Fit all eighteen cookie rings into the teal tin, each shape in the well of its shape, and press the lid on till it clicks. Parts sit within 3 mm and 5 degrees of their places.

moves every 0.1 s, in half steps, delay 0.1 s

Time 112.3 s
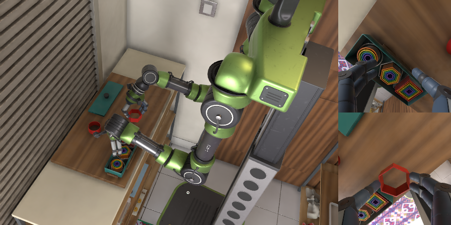C548 R489800514501600501585498553055t500464645i512536646m488536647e586763516 L467803468501600499462502593068t500543645i512458647m488458647e552765418

R473498348500484500500 L349480474500440503500
R474500346500484500500 L355476474500442503500
R473502351499484502500 L377478478500450503500
R475506358499484502500 L403482481500462503500
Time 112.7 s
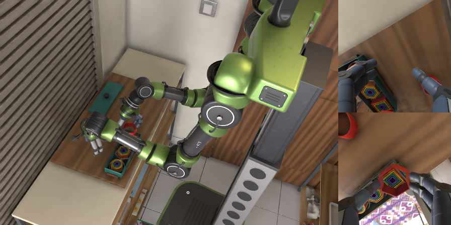C548 R484799490501600502580498560055t500464645i512536646m488536647e580762511 L443799464501600500435501576069t500543645i512458647m488458647e536763422

R479518379499486502500 L440490488500476503500
R484526405500490500500
R492524440
R497516469
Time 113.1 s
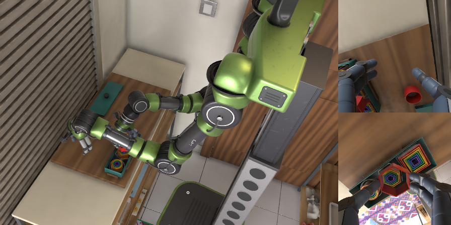C548 R480802472501600502576498565055t500464645i512536646m488536647e574759505 L433798463501600500425500566069t500543645i512458647m488458647e527760424

L500500497
R499504494
R498502496499500502500
hold
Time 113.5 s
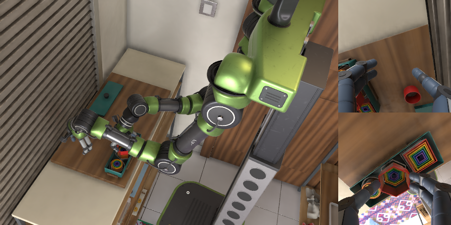C548 R480803470501600502575498566055t500464645i512536646m488536647e573759504 L433797463500600500425500566069t500543645i512458647m488458647e527760424

hold
hold
R502506497500498500500
R502512497
R502522497501498498500
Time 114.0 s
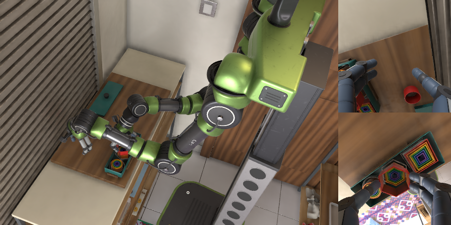C548 R480803470500600501575499566055t500464645i512536646m488536647e573759504 L433797463500600500425500566069t500543645i512458647m488458647e527760424

R501528496501498498500
R500532497
R500532497
R500528497
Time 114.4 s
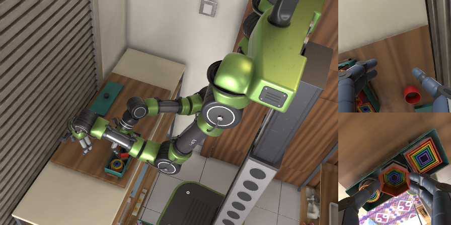C548 R480807470501600502574498567055t500464645i512536646m488536647e573759504 L433797463500600500425500566069t500543645i512458647m488458647e527760424

R501524498t500507499i500495500m500494500
Rt500502500i500498500m500498500
R500508497t500499500i500501500m500501500
Rt500498500i500502500m500502500
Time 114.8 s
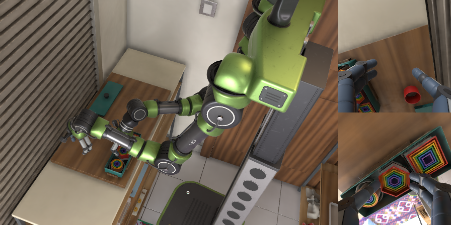C548 R480810470501600502574498567057t500463645i512537647m488537647e573759504 L433797463500600500425500566069t500543645i512458647m488458647e527760424

Rt500497500i500503500m500503500
Rt500498500
Rt500498500i500501500m500501500
hold
